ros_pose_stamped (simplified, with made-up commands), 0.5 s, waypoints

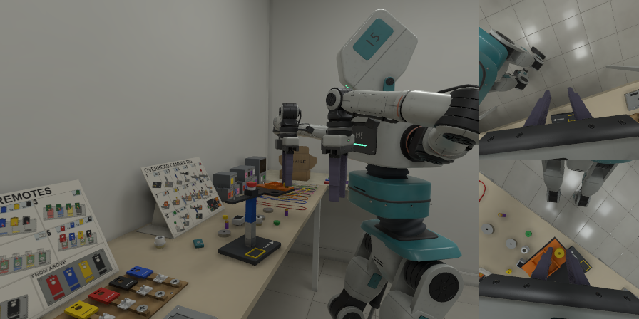R 390 -60 219, 2 3 -100, 2 100 3, 34. L 321 221 237, -1 0 -100, 66 75 0, 45. Base. Camera 658 953 429, -9 -99 -12, -100 9 0
right_pose: {position: {x: 0.3897, y: -0.0596, z: 0.2192}, orientation: {x: 0.011, y: 1.000, z: 0.014, w: 0.010}}
right_gripper: {position: 0.0341}
left_pose: {position: {x: 0.3208, y: 0.2210, z: 0.2374}, orientation: {x: -0.355, y: -0.935, z: 0.001, w: 0.003}}
left_gripper: {position: 0.0449}
base: {forward: 0.0000, left: 0.0000, turn_left: 0.000}

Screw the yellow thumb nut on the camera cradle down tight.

right_pose: {position: {x: 0.3898, y: -0.0596, z: 0.2190}, orientation: {x: 0.519, y: 0.854, z: 0.018, w: -0.002}}
right_gripper: {position: 0.0001}
left_pose: {position: {x: 0.3208, y: 0.2209, z: 0.2376}, orientation: {x: -0.355, y: -0.935, z: 0.001, w: 0.003}}
base: {forward: 0.0001, left: -0.0001, turn_left: 0.000}
